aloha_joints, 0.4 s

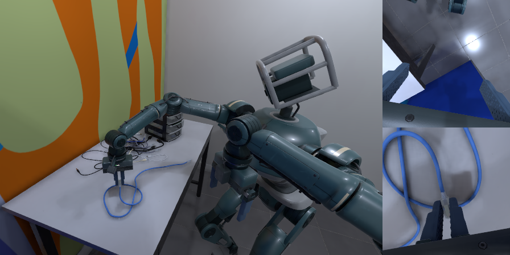R joints 101 30 -123 62 112 -72 125, 591 -268 42, 0 -1 -100, 99 -16 0, 12. L joints 113 39 -87 113 -66 98 -103, 368 124 240, 0 0 -100, 0 100 0, 110. Torso joints 259. Camera 658 380 618, -47 -77 -43, -87 47 10
[1.980, 0.679, -1.521, 1.980, -1.152, 1.719, -1.800, 1.00, 1.769, 0.531, -2.141, 1.084, 1.949, -1.254, 2.174, 0.10, 0.259]

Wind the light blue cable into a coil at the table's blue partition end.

[1.980, 0.680, -1.521, 1.980, -1.153, 1.719, -1.801, 1.00, 1.760, 0.589, -2.126, 1.115, 1.907, -1.249, 1.977, 0.00, 0.259]
